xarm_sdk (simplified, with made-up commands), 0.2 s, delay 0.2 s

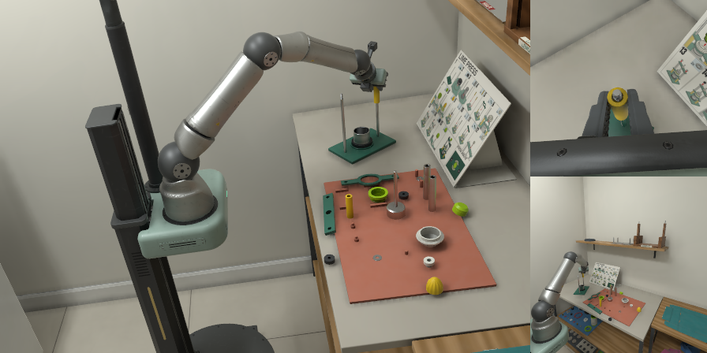R 677 388 206, 37 62 -70, 86 -51 0, 19. Base. Camera 310 -1445 1086, -2 84 -54, 99 -6 -13
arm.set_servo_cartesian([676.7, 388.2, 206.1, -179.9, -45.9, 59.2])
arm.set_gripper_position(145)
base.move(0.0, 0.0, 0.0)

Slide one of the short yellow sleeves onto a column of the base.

arm.set_servo_cartesian([676.7, 388.2, 132.6, -179.7, -45.9, 59.0])
arm.set_gripper_position(0)
